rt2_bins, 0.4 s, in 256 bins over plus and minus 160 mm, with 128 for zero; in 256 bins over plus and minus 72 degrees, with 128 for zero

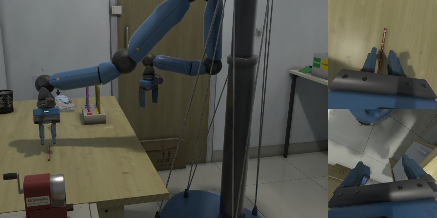R 363 -139 41, 0 0 -100, 32 95 0, 94. L 517 521 46, -28 41 -87, 84 55 0, 30. Base. Camera -309 1665 576, 30 -91 -28, -95 -31 1

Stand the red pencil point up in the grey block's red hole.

0 128 128 128 128 128 128 0 128 127 121 128 128 128 173 128 128 128
